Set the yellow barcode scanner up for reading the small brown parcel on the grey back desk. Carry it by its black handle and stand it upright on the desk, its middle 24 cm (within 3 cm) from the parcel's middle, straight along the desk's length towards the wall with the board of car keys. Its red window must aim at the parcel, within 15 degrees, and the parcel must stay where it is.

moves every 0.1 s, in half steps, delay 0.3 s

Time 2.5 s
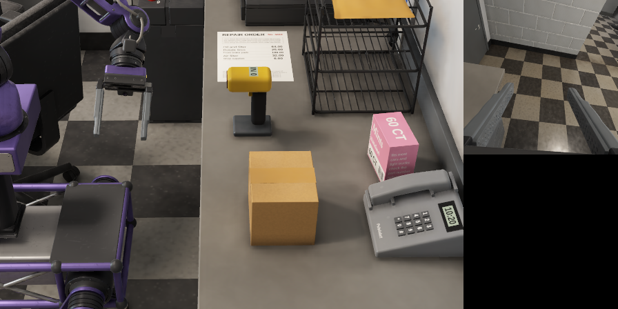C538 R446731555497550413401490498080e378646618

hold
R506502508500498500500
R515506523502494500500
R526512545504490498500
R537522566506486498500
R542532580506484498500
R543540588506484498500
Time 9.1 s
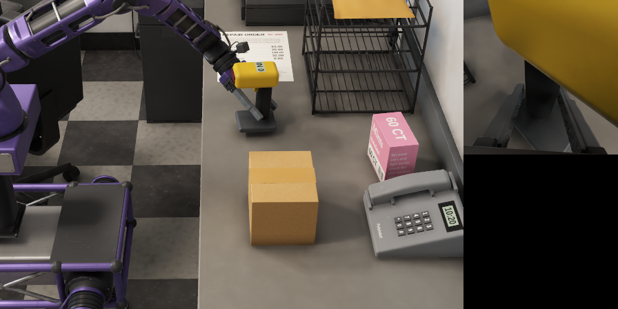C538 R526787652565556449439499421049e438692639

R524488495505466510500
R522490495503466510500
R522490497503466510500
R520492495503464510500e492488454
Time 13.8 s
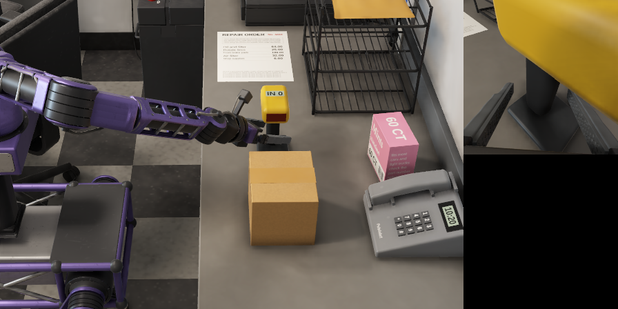C538 R528790637565550557566499425080e421714561

R439442447494498508500
R443440449491498510500e448374539
R450442455489500511500e455378556
R462452466491500510500e465410550
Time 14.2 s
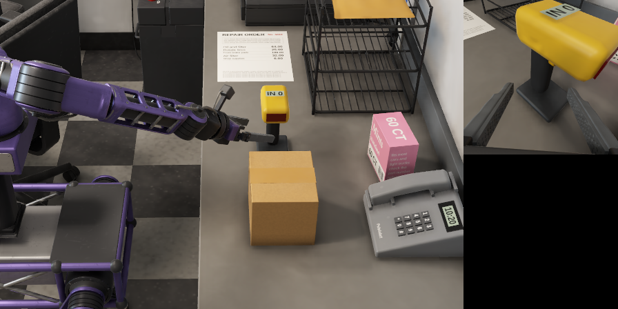C538 R515779625563554556567500425080e408697558

R475470477496500506500e478444535
R491486489e491474520
Re500492508
hold
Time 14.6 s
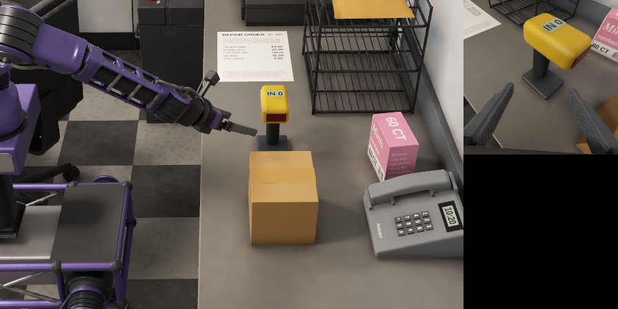C538 R507770618560561553567499425080e401679566

hold
hold
hold
hold
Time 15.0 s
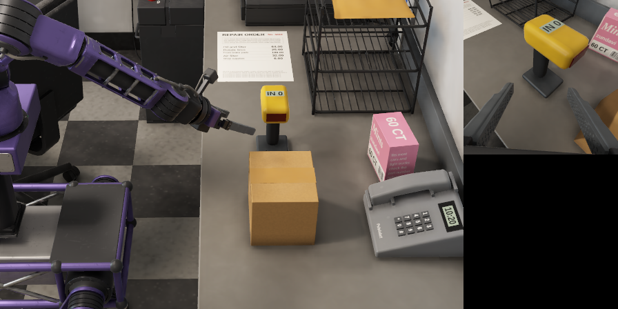C538 R506768617559561553567500425080e400676568

hold
hold
hold
hold
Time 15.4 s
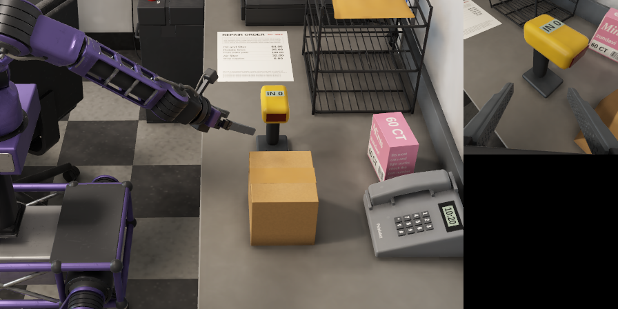C538 R506768617559561553567500425080e400676568

hold
hold
hold
hold
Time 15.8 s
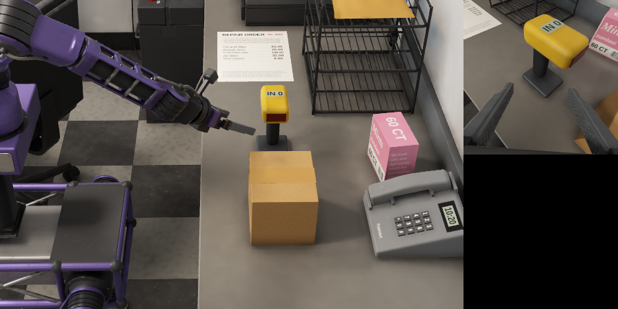C538 R506768617559561553567500425080e400676568

done
